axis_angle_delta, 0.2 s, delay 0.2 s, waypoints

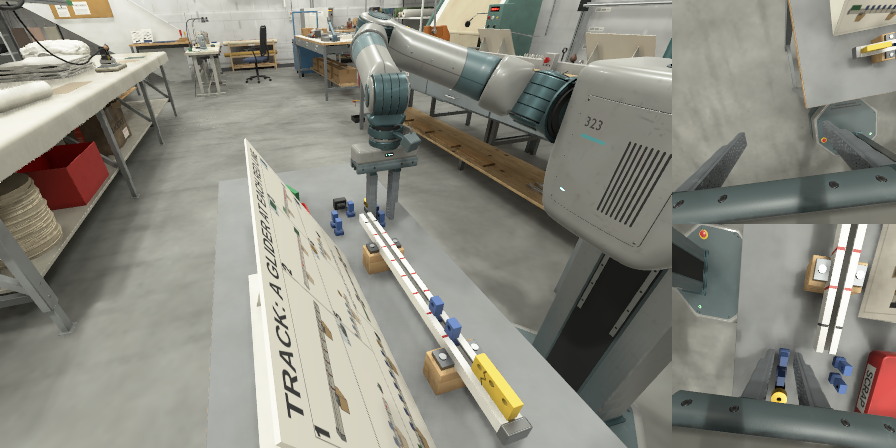R 456 -198 32, 0 0 -100, 100 4 0, 32. L 348 492 240, 0 0 -100, 0 -100 0, 128. Base. Camera 686 381 416, -18 -82 -55, -97 23 -3

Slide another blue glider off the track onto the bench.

right position: 0.5 1.9 4.0; rotation: -0.56 0.19 0.81 0.6
left position: 0.0 0.0 0.0; rotation: 0.55 -0.84 0.01 0.1
base: 0.0 0.0 0.0
